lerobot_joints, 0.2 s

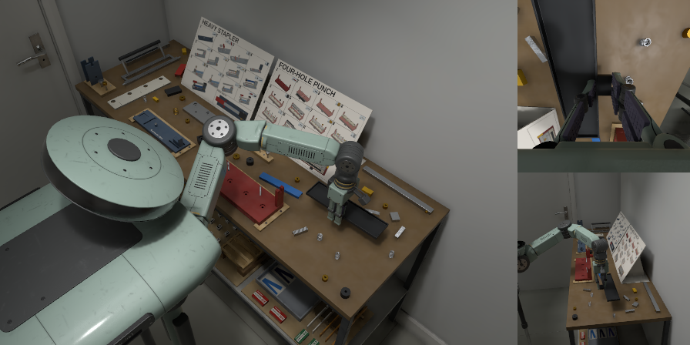R joints -38 109 88 101 71 88 24, 708 -128 88, 0 0 -100, -100 -5 0, 25. Torso joints 617. Base. Camera -78 -570 1201, 48 49 -73, 71 -70 0
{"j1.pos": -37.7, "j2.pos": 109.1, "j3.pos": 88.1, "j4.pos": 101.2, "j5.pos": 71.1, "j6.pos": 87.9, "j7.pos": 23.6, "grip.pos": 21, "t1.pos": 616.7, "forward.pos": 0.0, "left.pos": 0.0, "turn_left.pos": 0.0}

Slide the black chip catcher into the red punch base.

{"j1.pos": -43.1, "j2.pos": 109.0, "j3.pos": 80.8, "j4.pos": 104.3, "j5.pos": 69.5, "j6.pos": 93.5, "j7.pos": 24.2, "grip.pos": 0, "t1.pos": 615.6, "forward.pos": 0.0, "left.pos": 0.1, "turn_left.pos": 0.0}
